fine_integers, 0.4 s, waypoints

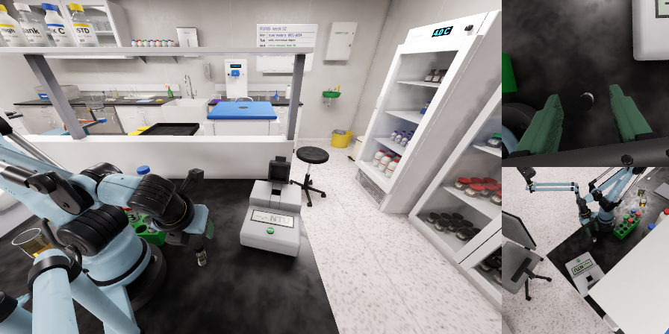R 161 -88 134, 32 27 -91, 65 -76 0, 54. Camera 63 -376 489, 60 61 -52, 71 -70 0
16083,-8846,13398,-27515,-10209,-6025,5443

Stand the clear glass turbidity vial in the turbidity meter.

15809,-8847,12930,-27570,-10225,-5843,5143
